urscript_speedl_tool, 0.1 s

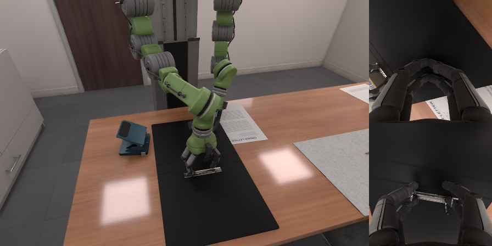R 52 549 478, 0 100 0, 91 0 41, 47, tips 18 -32 146, 18 31 146, -18 39 146, -18 -35 146. L 101 557 695, -25 89 -38, 49 46 74, 0, tips 18 0 144, 18 -9 147, -18 -6 147, -18 3 144. Camera 571, 0 60 80, 100 1 0

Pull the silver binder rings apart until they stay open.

speedl(in_tool([0.000, 0.000, 0.000, 0.00, 0.00, 0.00]), a=5) # right
rq_move(102) # right
set_thumb([0.000, -0.066, 0.000]) # right
set_index([0.000, 0.052, -0.002]) # right
set_middle([0.000, 0.066, 0.001]) # right
set_ring([0.000, -0.076, -0.002]) # right
speedl(in_tool([-0.004, -0.031, -0.065, 0.00, 0.00, 0.00]), a=5) # left
rq_move(234) # left
set_thumb([0.000, 0.224, 0.056]) # left
set_index([0.000, -0.278, 0.095]) # left
set_middle([0.000, -0.280, 0.090]) # left
set_ring([0.000, 0.267, 0.082]) # left
